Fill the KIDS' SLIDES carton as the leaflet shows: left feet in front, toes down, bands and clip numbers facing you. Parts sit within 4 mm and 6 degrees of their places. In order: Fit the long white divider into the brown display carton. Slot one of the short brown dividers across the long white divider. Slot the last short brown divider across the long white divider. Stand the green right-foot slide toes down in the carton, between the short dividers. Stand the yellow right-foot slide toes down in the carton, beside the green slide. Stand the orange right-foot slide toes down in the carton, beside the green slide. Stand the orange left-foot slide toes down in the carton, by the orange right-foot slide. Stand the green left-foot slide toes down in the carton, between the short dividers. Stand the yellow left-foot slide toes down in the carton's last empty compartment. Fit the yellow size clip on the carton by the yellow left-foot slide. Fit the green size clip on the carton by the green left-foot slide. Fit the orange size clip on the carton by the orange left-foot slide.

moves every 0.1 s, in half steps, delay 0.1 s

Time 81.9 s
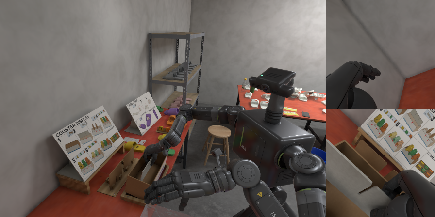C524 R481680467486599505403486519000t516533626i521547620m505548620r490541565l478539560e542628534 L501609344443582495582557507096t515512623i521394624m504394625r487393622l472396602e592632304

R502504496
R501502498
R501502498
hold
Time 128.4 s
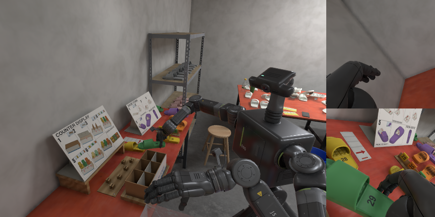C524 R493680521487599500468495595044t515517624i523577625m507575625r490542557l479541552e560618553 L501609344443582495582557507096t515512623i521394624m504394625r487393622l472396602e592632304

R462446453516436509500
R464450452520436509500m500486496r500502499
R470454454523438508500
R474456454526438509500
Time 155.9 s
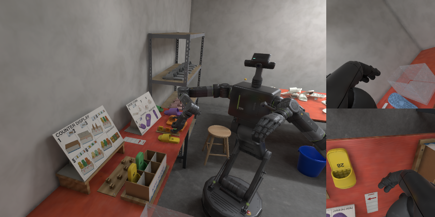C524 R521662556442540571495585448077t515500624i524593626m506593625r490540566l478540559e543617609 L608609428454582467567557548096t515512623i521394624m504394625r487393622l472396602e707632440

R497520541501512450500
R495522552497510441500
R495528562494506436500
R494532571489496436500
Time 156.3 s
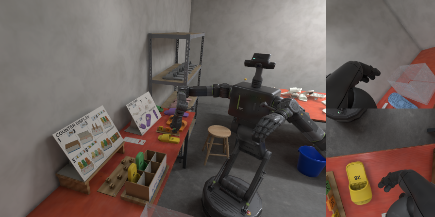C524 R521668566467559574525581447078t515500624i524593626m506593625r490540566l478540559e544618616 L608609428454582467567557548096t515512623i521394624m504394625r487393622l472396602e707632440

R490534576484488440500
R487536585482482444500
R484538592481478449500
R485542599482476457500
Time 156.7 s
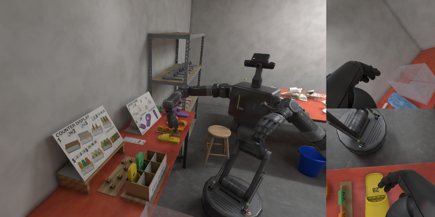C524 R519677582488576563561556444078t515500624i524593626m506593625r490540566l478540559e548620628 L608609428454582467567557548096t515512623i521394624m504394625r487393622l472396602e707632440

R483542600483474463500
R486542605485476464500
R489540609486478466500
R493540611486480470500
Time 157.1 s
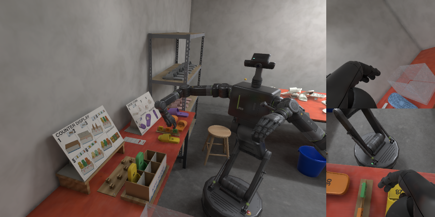C524 R517686603499585553581531450078t515500624i524593626m506593625r490540566l478540559e551623636 L608609428454582467567557548096t515512623i521394624m504394625r487393622l472396602e707632440

R497540610486484473500
R503536611483486476500
R507532613481488479500
R512524614478490486500
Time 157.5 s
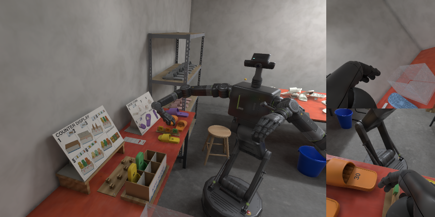C524 R517694626510590542589510456078t515500624i524593626m506593625r490540566l478540559e554625641 L608609428454582467567557548096t515512623i521394624m504394625r487393622l472396602e707632440

R515518614475492493500
R517510610474492499500
R517504600475492503500
R514498578479494505500
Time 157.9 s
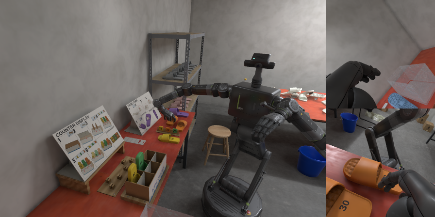C524 R520698648511596526592501460078t515500624i524593626m506593625r490540566l478540559e559622650 L608608428454582466567557548096t515512623i521394624m504394625r487393622l472396602e707632440

R512494555483496504500
R507496527
R504496509498498501500
hold
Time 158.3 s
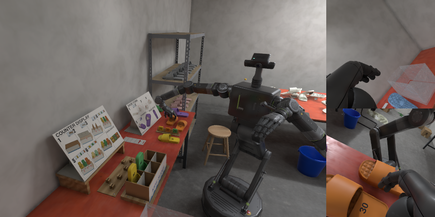C524 R522697656508598519593500462078t515500624i524593626m506593625r490540566l478540559e562620654 L608608428454582466567557548096t515512623i521394624m504394625r487393622l472396602e707632440

hold
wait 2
R500498497
R499498496
hold
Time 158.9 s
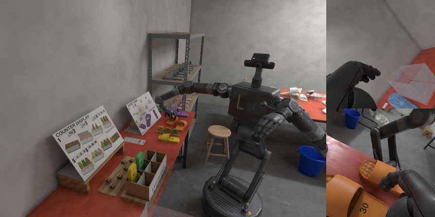C524 R521697655508598519593500462078t515500624i524593626m506593625r490540566l478540559e562620654 L608608428454582466567557548096t515512623i521394624m504394625r487393622l472396602e707632440

hold
hold
R503514498t500501500i500499500m500499500
R503532498
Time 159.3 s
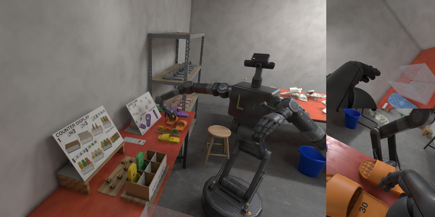C524 R521698655508598519593500462078t515500624i524593626m506593625r490540566l478540559e561621653 L608608428454582466567557548096t515512623i521394624m504394625r487393622l472396602e707632440

R502548496e487520478
R500552497
R499542496
R502528499
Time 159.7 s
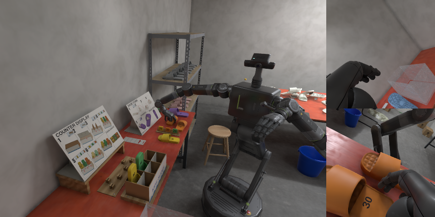C524 R521709655508598519593500462076t515501624i524592625m506593625r490540566l478540559e559626649 L608608428454582466567557548096t515512623i521394624m504394625r487393622l472396602e707632440

R502512499
hold
R502498499
hold
R502498499
Rt500507500i500495500m500495500
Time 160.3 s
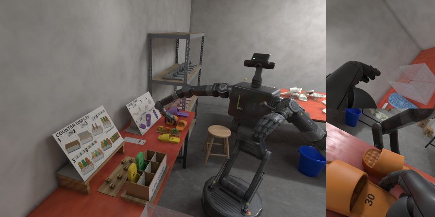C524 R522711655508598519593500462076t515501624i524592625m506593625r490540566l478540559e558627648 L608608428454582466567557548096t515512623i521394624m504394625r487393622l472396602e707632440

hold
Rt500507500m500495500
Rt500506500i500495500m500495500
Rt500501500i499500500m500495500
Rt500505501i499498500m500498500
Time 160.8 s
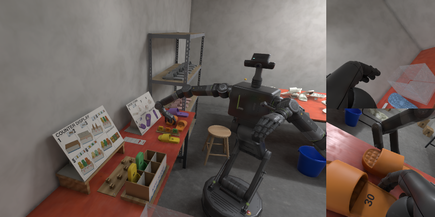C524 R522711655508598519593500462066t515506624i524588625m506586625r490540566l478540559e558627648 L608608428454582466567557548096t515512623i521394624m504394625r487393622l472396602e707632440

Rt501517499i499493500m500494499r500500498l501500499
Rt502529497i499487500m500489498r500500497l501500497
R502490499t502531495i499485499m500486497
R502480499500502500500t502530495i499484499m500484497r500500497
R496468491501502502500i499483499r500500497l500500498
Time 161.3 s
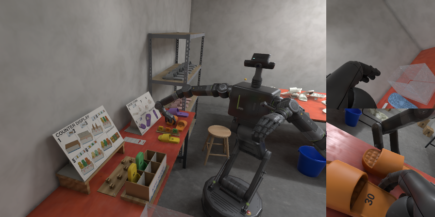C524 R521710655508598519593500462058t515512624i523586625m506585625r490540563l479540556e559626649 L608609428454582466567557548096t515512623i521394624m504394625r487393622l472396602e707632440

R489458481505504504500l500500498
R475454464512508506500r500500497l500501498
R461458442520514511500
R450462423526516513500r500501497l500501498
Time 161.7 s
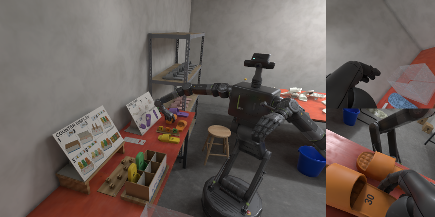C524 R518702650506597524591505458051t515516624i523582626m506581624r490540560l479540554e558623649 L608608428454582466567557548096t515512623i521394624m504394625r487393622l472396602e707632440

R444464410529518516500
R442464404529520521500t502528493i499483497m499484497l500501498
R444462400530520525500i499483497r499501498l500501498
R448458399529520526500e471490442
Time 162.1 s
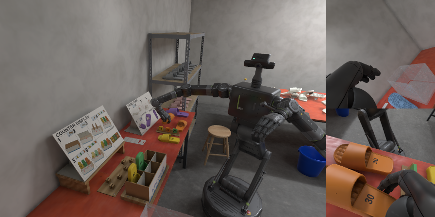C524 R505695632498590543583526450047t515517624i523580625m506579624r491541557l478541552e552623639 L608609428454582466567557548096t515512623i521394624m504394625r487393622l472396602e707632440

R454456398527518528500
R457454398525518531500t501528493r500502499
R463456396523516535500
R466454397521514537500
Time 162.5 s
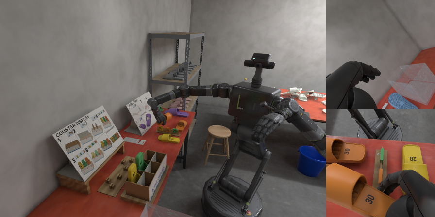C524 R495686612488579560568551447045t515518624i523579625m506578624r490543556l478542551e547621626 L608609428454582466567557548096t515512623i521394624m504394625r487393622l472396602e707632440

R470454396519514541500
R472454395516512543500
R476454394512512545500
R479454395509510547500e491480443
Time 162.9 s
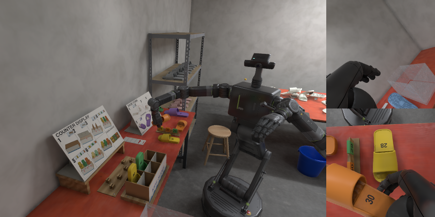C524 R488676591473565571545574450044t515519624i523579625m506578624r490543556l478542551e544619614 L608609428454582466567557548096t515512623i521394624m504394625r487393622l472396602e707632440

R481454393504510551500e492478444
R482454395500508552500
R484456394495508552500
R485454396491506553500
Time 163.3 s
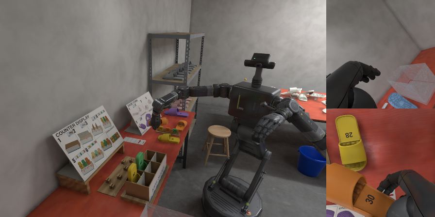C524 R483667569458550575512586450044t515519624i523579625m506578624r490543556l478542551e543615603 L608609428454582467567557548096t515512623i521394624m504394625r487393622l472396602e707632440

R486454394487504554500
R489456395484500553500
R491456394479498554500
R494456394475496552500
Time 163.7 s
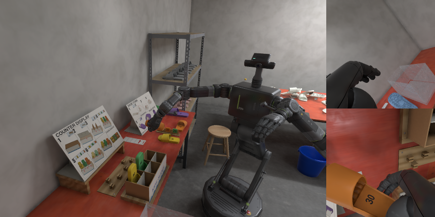C524 R479657547443539572479578441044t515519624i523579625m506578624r490543556l478542551e543614592 L608609428454582467567557548096t515512623i521394624m504394625r487393622l472396602e707632440

R494458394470494551500
R496460395466490549500e507496461
R499462395464486545500
R502464393461482542500
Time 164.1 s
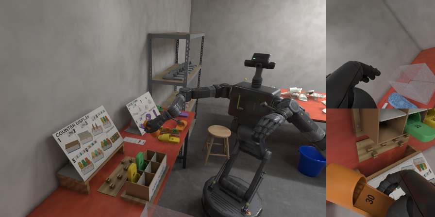C524 R477649524427530562458552425044t515519624i523579625m506578624r490543556l478542551e545613584 L608609428454582467567557548096t515512623i521394624m504394625r487393622l472396602e707632440

R505468393457478540500
R507474402458476535500
R505482418464476525500
R505490435472480520500
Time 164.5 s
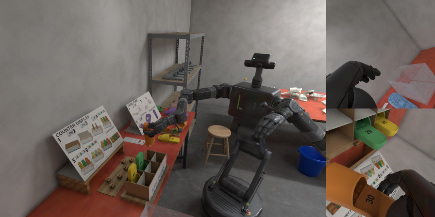C524 R477643501412524542462517409044t515519624i523579625m506578624r490543556l478542551e547617578 L608609427454582467567557548096t515512623i521394624m504394625r487393622l472396602e707632440

R504498460480486514500
R504500478489492508500
hold
hold
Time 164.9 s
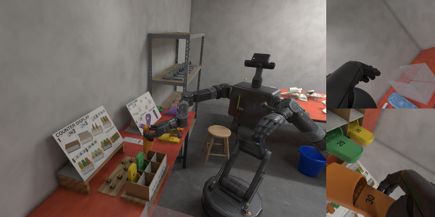C524 R478643493407521531469503405044t515519624i523579625m506578624r490543556l478542551e548619576 L608609428454582467567557548096t515512623i521394624m504394625r487393622l472396602e707632440

hold
hold
hold
R499496506
R497496507
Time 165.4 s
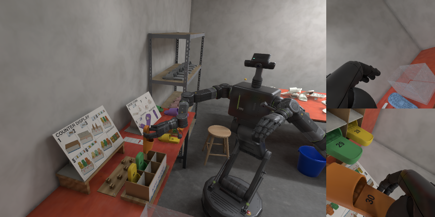C524 R477643493407521531469503405044t515519624i523579625m506578624r490543556l478542551e547619577 L608609428454582467567557548096t515512623i521394624m504394625r487393622l472396602e707632440

hold
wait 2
Rt501527493m500488498r500497501
hold
Rr500497501
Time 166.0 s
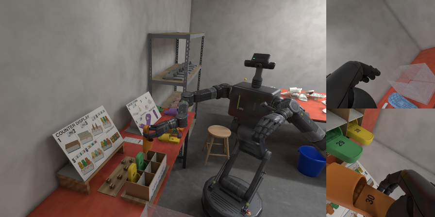C524 R477642493407521531469503405044t514519624i523579625m506578625r490542556l478542551e547619577 L608609428454582467567557548096t515512623i521394624m504394625r487393622l472396602e707632440

Rm500487497r500497502
Rt503526493i499486498
hold
hold
hold
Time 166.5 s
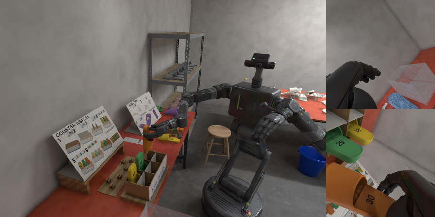C524 R477642493407521531469503405044t514519624i523579625m506578625r490538558l478542551e547619577 L608609428454582467567557548096t515512623i521394624m504394625r487393622l472396602e707632440

hold
hold
hold
R502498503
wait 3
R500508503498500501500
R500520503
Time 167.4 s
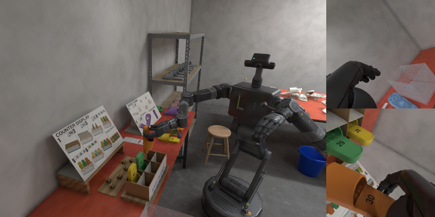C524 R477643493407521531469503405044t515519624i523579625m506578625r490538558l478542551e547620577 L608609428454582467567557548096t515512623i521394624m504394625r487393622l472396602e707632440

R501536504496502501500e504514495
R499548506
R498560504
R500568503500500503500
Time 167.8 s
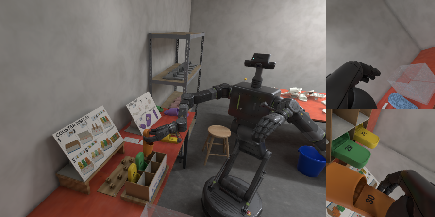C524 R477653494408521532468501405044t515519624i523579625m506578625r490538558l478542551e548624576 L608609428454582467567557548096t515512623i521394624m504394625r487393622l472396602e707632440

R500572503
R500574503
R498566504
R500556503
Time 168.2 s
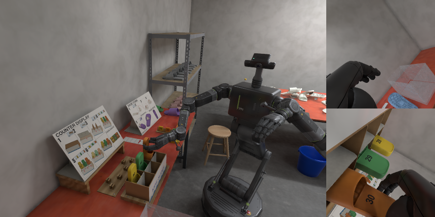C524 R476668494407520532468500405044t515519624i523579625m506578625r490538558l478542551e551632573 L608609428454582467567557548096t515512623i521394624m504394625r487393622l472396602e707632440

R500540503
R500526503
R500514503e506500491
R500506503e503498493
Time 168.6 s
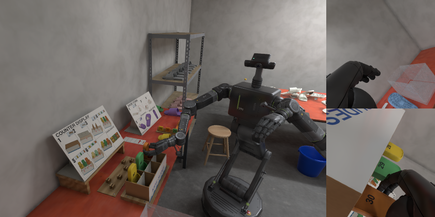C524 R476675494407520531468500405044t515519624i523579625m506578625r490538558l478542551e553635571 L608609428454582467567557548096t515512623i521394624m504394625r487393622l472396602e707632440

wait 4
Rt502520496i499489499m500490498
Rt501507499i500496500m500497500
Rt500499500i500501500m500501500
Rt500499500i500501500m500501500
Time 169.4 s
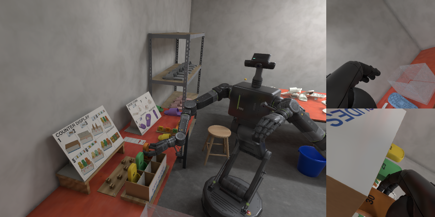C524 R476675494407520531468500405046t514518624i523579625m506579626r490538558l478542551e553635571 L608609428454582467567557548096t515512623i521394624m504394625r487393622l472396602e707632440

Rt500499500i500502500m500502500
Rt500499500i500502500m500502500
Rt500495500i500505500m500505500r500500501l500499501
Rt501487500i500511500m500511500r500500502
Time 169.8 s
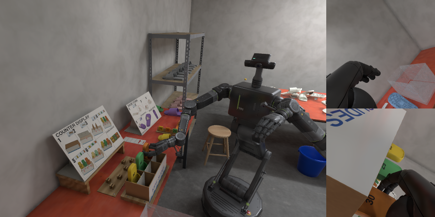C524 R476675494407520531468500405054t514514624i523583625m506583626r490538558l478542551e553635571 L608609428454582467567557548096t515512623i521394624m504394625r487393622l472396602e707632440

Rt501484500i500513500m500513500r500501505l501498505
Rt501490500i500508500m500507500r500501504l500499503
Rt500497500i500501500r500500503l501499506
Ri500497500r500501503
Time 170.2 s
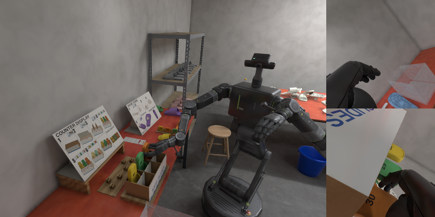C524 R476675494407520531468500405078t515501624i523595626m506593626r490539563l478540555e553635571 L608609428454582467567557548096t515512623i521394624m504394625r487393622l472396602e707632440

R502498503r500501503l501499504
R506496501l500500502
R512494499
R521488495
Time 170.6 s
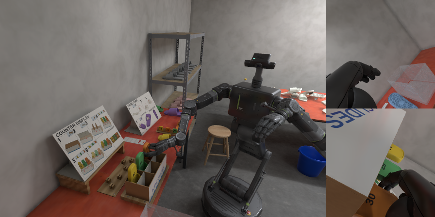C524 R477675493407520531468500405076t515501624i523592625m506593626r490540566l479539559e553635571 L608609428454582467567557548096t515512623i521394624m504394625r487393622l472396602e707632440

R531484492
R543482492499504496500
R549482497496512491500
R546484509493522483500
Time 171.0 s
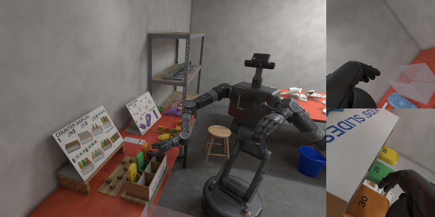C524 R485672492409523534465500406076t515501624i523592626m506593626r490540566l479539559e553634571 L608609428454582467567557548096t515512623i521394624m504394625r487393622l472396602e707632440

R539490521490530475500
R530498535488540466500
R527504545487546458500
R524506551488546452500e500486493
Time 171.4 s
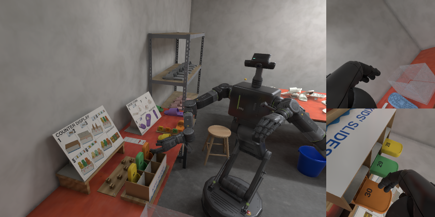C524 R493673499428545553442504419076t515501624i523592626m506593626r490540566l479539559e554634569 L608609427454582467567557548096t515512623i521394624m504394625r487393622l472396602e707632440

R525506556489544446500
R524504559489540444500
R526506560491536443500
R528506564492530440500
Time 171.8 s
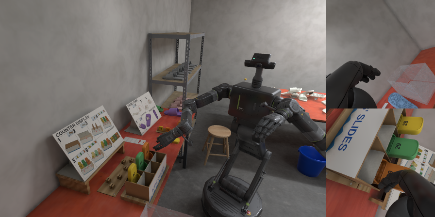C524 R500675510468570564427525437076t515501624i523592626m506593626r490540566l479539559e552631571 L608609427454582467567557548096t515512623i521394624m504394625r487393622l472396602e707632440

R527508566489526436500
R529510565486520436500
R529510568483514434500
R529510568479508436500
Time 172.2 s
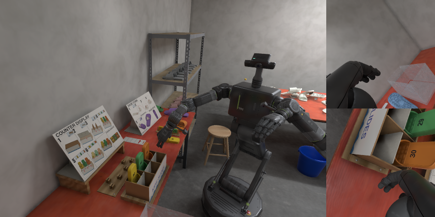C524 R507678523512580559436551443076t515501624i523592626m506593626r490540566l479539559e549632580 L608609428453582467567557548096t515512623i521394624m504394625r487393622l472396602e707632440

R529510572476502436500
R530512574472496439500
R530512577466492441500
R529512580460486447500e501526585
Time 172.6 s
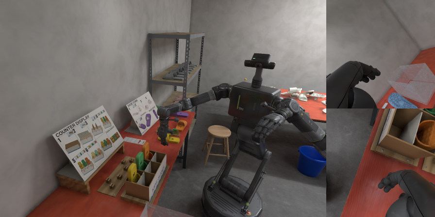C524 R515680537547577543462562431076t515501624i523592626m506593626r490540566l479539559e548637594 L608609428454582467567557548096t515512623i521394624m504394625r487393622l472396602e707632440

R532512583455482454500
R531512586449478463500
R531514588445476471500
R533514595442474480500
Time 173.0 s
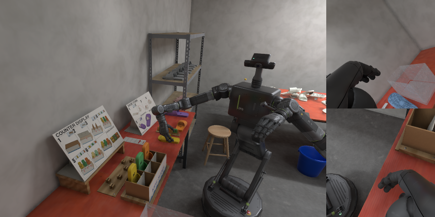C524 R522683554562574525490540409076t515501624i523592626m506593626r490540566l479539559e551644614 L608609428454582467567557548096t515512623i521394624m504394625r487393622l472396602e707632440

R533514599441472490500
R535514601445470502500
R536516602446468511500
R535518605451464520500
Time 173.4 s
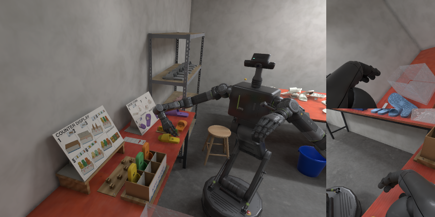C524 R528687574559580507511500401076t515501624i523592626m506593626r490540566l479539559e559648634 L608609428454582467567557548096t515512623i521394624m504394625r487393622l472396602e707632440

R534516603455462527500
R533516602464458533500
R533518602471454535500
R533520599478450538500e533448570
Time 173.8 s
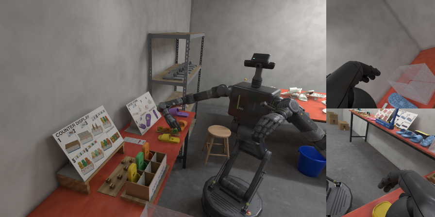C524 R534691595539592498542480411076t515501624i523592626m506593626r490540566l479539559e568643652 L608608428453582467567557548096t515512623i521394624m504394625r487393622l472396602e707632440

R533518595484448536500
R530516591490442534500
R530516587495440531500e525460539
R527514584500440527500e532478534
